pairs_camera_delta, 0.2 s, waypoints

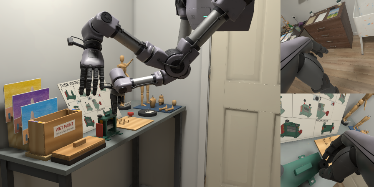R -138 88 1948, 0 98 19, -11 -19 98, 22, tips 14 26 125, 22 64 126, 5 63 126, -12 42 56, -28 39 52. L -190 -18 1245, -12 98 18, -15 -20 97, 96, tips 15 12 123, 26 -105 124, 5 -106 125, -16 -106 122, -40 -102 103. Base. Camera 601, 0 -98 -20

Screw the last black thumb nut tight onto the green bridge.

R: position x=-2 y=+0 z=-1 rotation rx=-0.2 ry=-55.0 rz=-11.0 grip=+9 thumb thumb_x=+1 thumb_y=-4 thumb_z=-1 index index_x=+0 index_y=+3 index_z=-1 middle middle_x=+0 middle_y=+7 middle_z=-1 ring ring_x=+0 ring_y=-2 ring_z=+6 little little_x=+0 little_y=-1 little_z=+5 | L: position x=+0 y=+0 z=+0 rotation rx=+0.0 ry=+0.0 rz=+0.1 thumb thumb_x=+0 thumb_y=+0 thumb_z=+0 | base forward=+0 left=+0 turn_left=+0.0
